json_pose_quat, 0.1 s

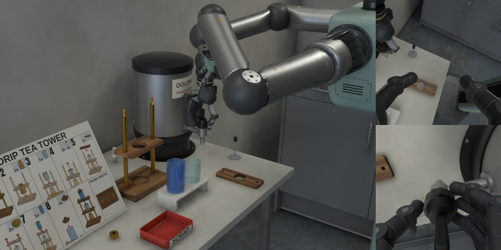R 581 46 909, 1 0 -100, 97 -24 1, 40, tips 0 -28 145, 23 23 147, 0 30 147, -23 23 146. L 405 183 1152, -1 -76 -65, -95 -19 24, 54, tips 0 37 145, 23 -99 132, 0 -35 147, -23 -99 132. Base. Camera -279 1543 1594, 49 -79 -37, -85 -53 1
{"right": {"position": [0.581, 0.046, 0.909], "rotation": [0.002, 0.787, 0.617, 0.004], "gripper": 0.040, "thumb": [0.000, -0.028, 0.145], "index": [0.023, 0.023, 0.147], "middle": [0.000, 0.030, 0.147], "ring": [-0.023, 0.023, 0.146]}, "left": {"position": [0.405, 0.183, 1.152], "rotation": [0.340, 0.733, -0.537, 0.242], "gripper": 0.054, "thumb": [0.000, 0.037, 0.145], "index": [0.023, -0.099, 0.132], "middle": [0.000, -0.035, 0.147], "ring": [-0.023, -0.099, 0.132]}, "base": [0.000, 0.000, 0.000]}

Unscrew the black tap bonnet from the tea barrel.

{"right": {"position": [0.580, 0.046, 0.909], "rotation": [0.002, 0.739, 0.674, 0.004], "gripper": 0.021, "thumb": [0.000, -0.009, 0.138], "index": [0.023, 0.015, 0.144], "middle": [0.000, 0.016, 0.144], "ring": [-0.023, 0.016, 0.144]}, "left": {"rotation": [0.339, 0.733, -0.537, 0.242], "index": [0.023, -0.103, 0.128], "ring": [-0.023, -0.103, 0.128]}}
